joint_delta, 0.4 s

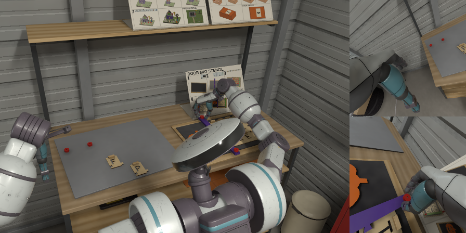R joints 103 53 -43 70 86 -79 -33, 886 -463 51, 1 -1 -100, 74 67 0, 31, tips 22 32 154, 30 84 155, 6 84 155. L joints 29 85 60 130 90 -110 46, 455 476 304, 0 1 -100, -97 -26 0, 119, tips 21 14 152, 30 -130 154, 6 -130 154. Torso joints 281. Base. Camera -449 439 1021, 75 -40 -53, -44 -90 6

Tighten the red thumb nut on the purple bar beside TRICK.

R512484501458535465410501t499500500i500500500m500500500 L500499500500500500500500 B500500500
